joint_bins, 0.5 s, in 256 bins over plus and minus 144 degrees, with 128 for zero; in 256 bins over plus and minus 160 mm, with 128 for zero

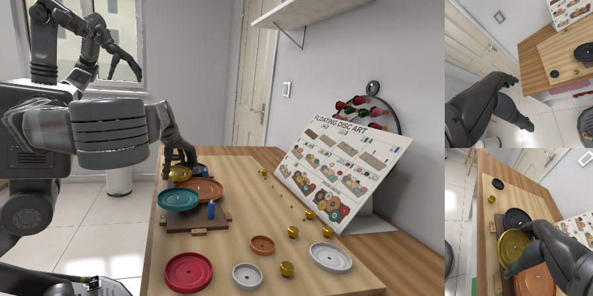R joints 118 68 -109 138 74 -53 38, 382 -167 73, 1 1 -100, 78 62 1, 95, tips 15 -9 124, 21 101 125, 4 101 126, -12 96 121, -28 96 107. L joints 149 65 -73 124 -66 110 -115, 280 249 348, 0 0 -100, -100 0 0, 96, tips 15 12 123, 21 -106 124, 4 -106 125, -13 -107 122, -28 -104 102. Torso joints 218. Base. Camera 158 -883 372, 46 84 -27, 89 -46 7

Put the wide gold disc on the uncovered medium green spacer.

128 128 128 128 128 128 128 214 128 121 126 129 133 127 128 131 128 128 127 128 128 128 128 128 128 128 128 128 128 128 255 128 128 128 128 128 128 128 128 128 128 128 128 128 128 128 128 128 128 128
